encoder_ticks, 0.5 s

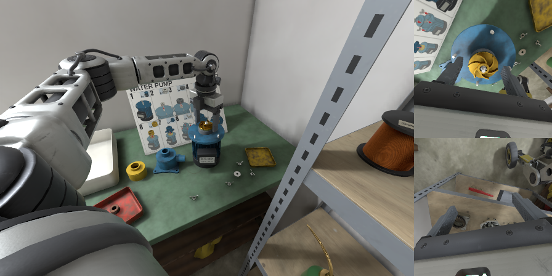R joints 46 135 -120 132 66 -25 3, 13 -457 46, 0 0 -100, 0 100 0, 110. L joints 94 58 -96 81 -87 88 19, 496 374 183, 0 0 -100, -5 -100 0, 76. Torso joints 436. Base. Head 39 39. Camera 107 54 521, 60 49 -63, 63 -78 0
2573,3585,683,3555,2804,1769,2083,110,3116,2713,961,2969,1054,3051,2267,76,436,0,0,2048,2492,2491

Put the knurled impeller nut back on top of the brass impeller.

2573,3585,684,3554,2805,1769,2083,110,3154,2688,984,2993,1068,3105,2351,76,436,0,0,2048,2492,2491
